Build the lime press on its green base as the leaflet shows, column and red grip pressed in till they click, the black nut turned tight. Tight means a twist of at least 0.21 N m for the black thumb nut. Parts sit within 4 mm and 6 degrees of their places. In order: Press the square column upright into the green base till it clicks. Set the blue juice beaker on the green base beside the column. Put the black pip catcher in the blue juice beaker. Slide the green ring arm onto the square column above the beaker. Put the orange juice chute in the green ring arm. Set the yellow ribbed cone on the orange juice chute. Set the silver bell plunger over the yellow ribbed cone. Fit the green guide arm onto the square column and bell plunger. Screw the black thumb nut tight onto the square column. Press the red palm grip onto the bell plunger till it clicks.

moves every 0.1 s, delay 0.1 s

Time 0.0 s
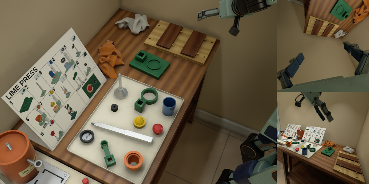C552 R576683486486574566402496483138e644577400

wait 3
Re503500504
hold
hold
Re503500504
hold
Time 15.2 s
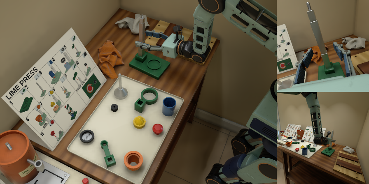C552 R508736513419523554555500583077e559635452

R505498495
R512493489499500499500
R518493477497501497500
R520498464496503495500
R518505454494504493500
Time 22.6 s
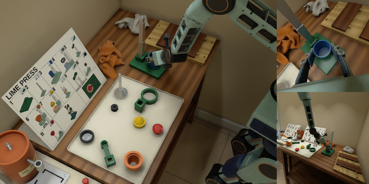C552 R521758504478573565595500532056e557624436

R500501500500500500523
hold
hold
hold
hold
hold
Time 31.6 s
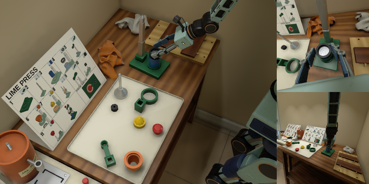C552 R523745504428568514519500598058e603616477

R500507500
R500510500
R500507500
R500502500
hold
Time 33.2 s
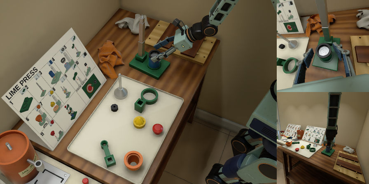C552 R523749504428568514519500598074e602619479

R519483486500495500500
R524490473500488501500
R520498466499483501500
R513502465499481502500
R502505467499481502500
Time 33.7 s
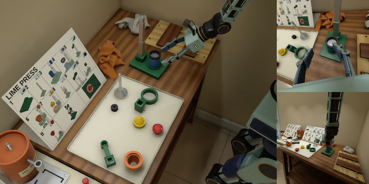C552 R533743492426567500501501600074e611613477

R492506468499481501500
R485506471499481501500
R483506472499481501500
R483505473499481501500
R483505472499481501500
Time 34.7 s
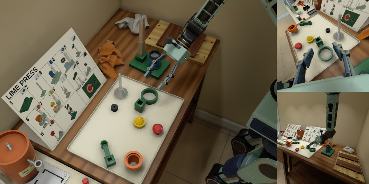C552 R518749461441563448435502576074e594625478

R478507474499483501500e474520494
R481510478500487502500
R487514485500493501500
R493513491
hold
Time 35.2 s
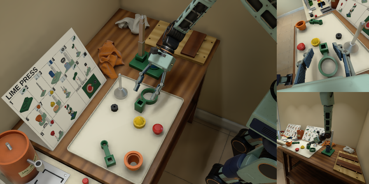C552 R508755449455561435418501558074e580635475

R499501500500500501500
R500500501
hold
R499503499500500500482
R497509496
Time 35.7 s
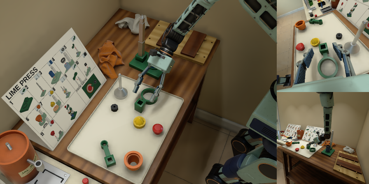C552 R508756449454561435418501558074e580637475

R495515493
R494518491
R494516492
R495514494
R497509496
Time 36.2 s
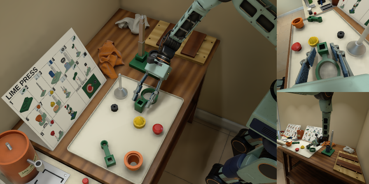C552 R505764445455560435418501558056e576643476

R499504498
hold
hold
hold
R500500500500500500471
hold
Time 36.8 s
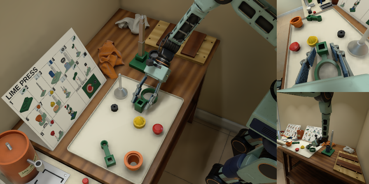C552 R504766444455561435418501558056e575645475

hold
hold
hold
hold
R500493500
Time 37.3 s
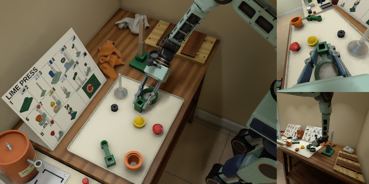C552 R504766444455561435418501558035e575645475

R500481501500501500500
R497471508500505500500
R494465519500511500500e517470501
R492465526500516500500e521470502
R492467529500518500500e522471501
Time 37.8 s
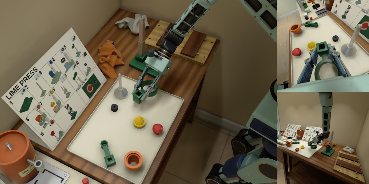C552 R502753450447561441426501567035e579636475

R493471528500518500500
R493470530500518500500
R494470530500518500500
R495470529500518500500
R496471528500518500500
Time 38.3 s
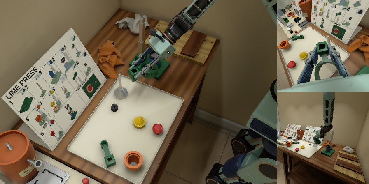C552 R499737466430561463454501589035e591621474

R496471528500518500500
R496470529500518500500
R497470529500518500500
R496470530500519500500
R496471529500519500500
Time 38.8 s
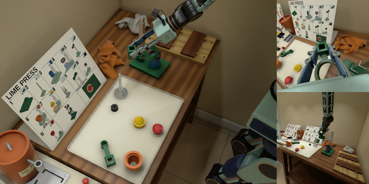C552 R497721482422561489487501599035e599608468

R496470529500518500500
R497469528500518500500
R500469529500519500500
R504470529500519500500
R511470528501518500500
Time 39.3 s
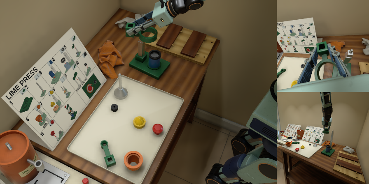C552 R496705498423562517522501597035e602598457

R518471527501518500500
R522475526500518500500
R524483526500517500500
R519495520500513500500
R509510510500507500500
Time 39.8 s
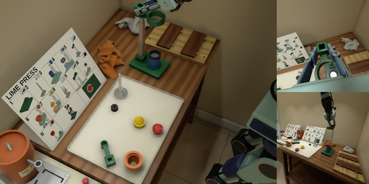C552 R506693512433561541552500585035e603589443

R502515504
R500509501
hold
hold
hold
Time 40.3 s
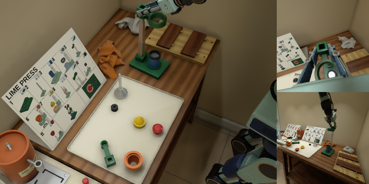C552 R508697514434561544555500583035e598590442

hold
R500503499
R500507499500499500500
R501511499
R501513500
R500512500
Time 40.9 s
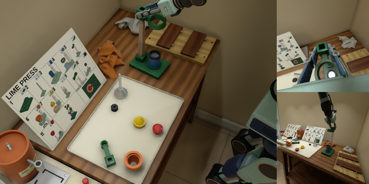C552 R508700514434561543555500584035e597591443

R500510500
R500507499
R500505499
R501507500
R500510500
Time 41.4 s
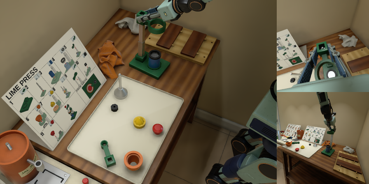C552 R508705514434561543555500584035e593594444

R500507500
hold
hold
hold
R500510500
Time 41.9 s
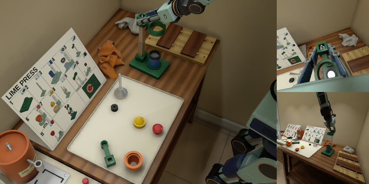C552 R508708514434561543555500584035e592595445

R500522500
R500529500
R500530500
R500531500
R500531500
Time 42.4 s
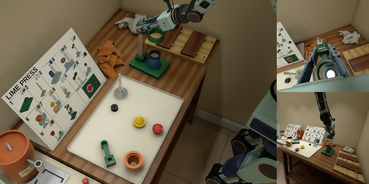C552 R508719514434561543555500584035e585601449

R500526500
R500520500
R500512500
hold
hold
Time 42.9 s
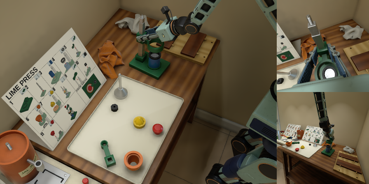C552 R508732514434561543555500584035e579610453

R500501500500500500540
R500501500500500500540
R500500500500500500540
R500500500500500500540
R500500500500500499533
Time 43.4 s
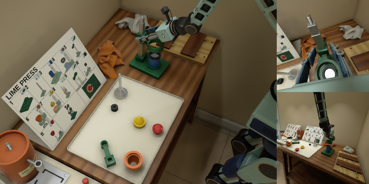C552 R508732514434561543555500584059e578610453

hold
hold
hold
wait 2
R502498499
R507491495
